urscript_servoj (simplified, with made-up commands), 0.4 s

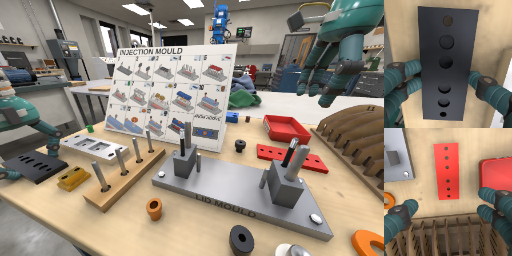R joints 97 69 -81 102 -78 85 -107, 464 -232 1016, 1 1 -100, 94 -34 1, 70, tips 0 -44 145, 12 43 147, -12 43 147. L joints 95 82 -110 105 -84 58 19, 416 375 866, 0 1 -100, 95 -31 -1, 50, tips 0 31 145, 12 -37 146, -12 -37 146. Torso joints 483. Base. Head 2 27. Camera 199 3 1069, 89 3 -45, 4 -100 0
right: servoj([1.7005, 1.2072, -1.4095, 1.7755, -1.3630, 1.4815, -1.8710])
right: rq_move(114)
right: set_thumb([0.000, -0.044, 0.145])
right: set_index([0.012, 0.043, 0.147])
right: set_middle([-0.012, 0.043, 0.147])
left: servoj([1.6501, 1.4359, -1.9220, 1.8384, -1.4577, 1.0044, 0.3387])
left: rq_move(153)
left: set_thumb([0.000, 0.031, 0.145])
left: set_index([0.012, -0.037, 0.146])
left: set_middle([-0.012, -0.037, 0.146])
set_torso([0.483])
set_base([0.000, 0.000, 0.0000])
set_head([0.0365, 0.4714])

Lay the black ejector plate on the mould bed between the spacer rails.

right: servoj([1.6996, 1.2091, -1.4095, 1.7772, -1.3629, 1.4806, -1.8713])
right: rq_move(113)
left: servoj([1.7438, 1.5168, -1.8649, 1.8887, -1.4017, 1.1365, 0.3200])
left: rq_move(185)
left: set_thumb([0.000, 0.002, 0.134])
left: set_index([0.012, -0.011, 0.141])
left: set_middle([-0.012, -0.012, 0.141])
